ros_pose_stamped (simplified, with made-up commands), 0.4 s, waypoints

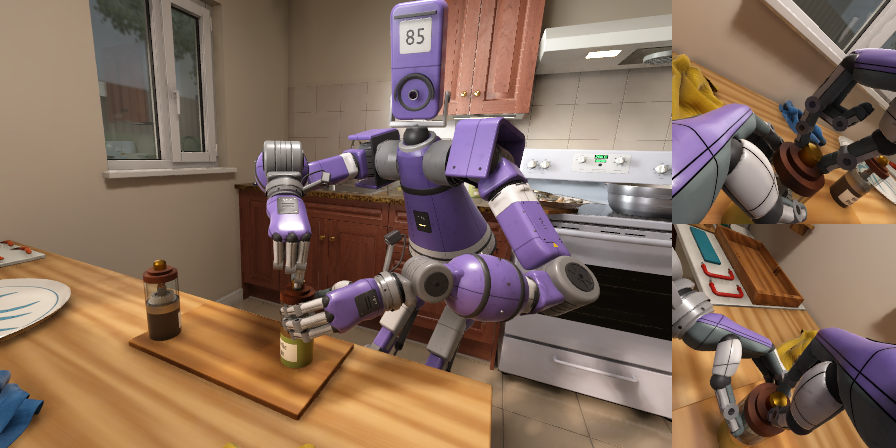R 584 133 163, 1 2 -100, 47 88 2, 7, tips 15 32 125, 16 62 126, 7 44 70, -10 42 62. L 583 138 114, 37 -86 -34, -92 -40 0, 51, tips 15 -12 124, 21 -77 125, 4 -79 125, -13 -77 121. Base. Camera 871 561 368, -64 -74 -21, -76 65 3
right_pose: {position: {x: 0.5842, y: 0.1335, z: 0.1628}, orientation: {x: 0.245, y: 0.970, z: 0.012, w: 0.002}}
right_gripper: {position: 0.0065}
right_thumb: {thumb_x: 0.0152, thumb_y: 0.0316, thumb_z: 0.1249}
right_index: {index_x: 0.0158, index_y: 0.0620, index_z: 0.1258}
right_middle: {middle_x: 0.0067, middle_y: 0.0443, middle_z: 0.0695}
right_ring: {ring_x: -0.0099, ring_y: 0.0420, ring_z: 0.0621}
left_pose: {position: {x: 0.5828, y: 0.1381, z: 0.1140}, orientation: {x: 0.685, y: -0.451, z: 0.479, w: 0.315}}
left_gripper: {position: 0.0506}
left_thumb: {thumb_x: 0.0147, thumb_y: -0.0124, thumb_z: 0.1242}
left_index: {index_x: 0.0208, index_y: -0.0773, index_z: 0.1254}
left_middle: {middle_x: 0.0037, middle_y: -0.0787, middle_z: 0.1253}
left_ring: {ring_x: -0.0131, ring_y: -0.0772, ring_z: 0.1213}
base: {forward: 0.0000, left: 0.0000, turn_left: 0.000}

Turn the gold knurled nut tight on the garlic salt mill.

right_pose: {position: {x: 0.5837, y: 0.1338, z: 0.1631}, orientation: {x: 0.245, y: 0.969, z: 0.014, w: 0.007}}
right_gripper: {position: 0.0133}
right_thumb: {thumb_x: 0.0127, thumb_y: 0.0270, thumb_z: 0.1239}
right_index: {index_x: 0.0180, index_y: 0.0670, index_z: 0.1251}
right_middle: {middle_x: 0.0066, middle_y: 0.0442, middle_z: 0.0696}
right_ring: {ring_x: -0.0099, ring_y: 0.0419, ring_z: 0.0622}
left_pose: {position: {x: 0.5829, y: 0.1379, z: 0.1137}, orientation: {x: 0.686, y: -0.449, z: 0.480, w: 0.311}}
left_gripper: {position: 0.0361}
left_thumb: {thumb_x: 0.0173, thumb_y: -0.0565, thumb_z: 0.1112}
left_index: {index_x: 0.0202, index_y: -0.0529, index_z: 0.1193}
left_middle: {middle_x: 0.0042, middle_y: -0.0656, middle_z: 0.1222}
left_ring: {ring_x: -0.0123, ring_y: -0.0704, ring_z: 0.1199}
base: {forward: 0.0000, left: -0.0002, turn_left: 0.000}
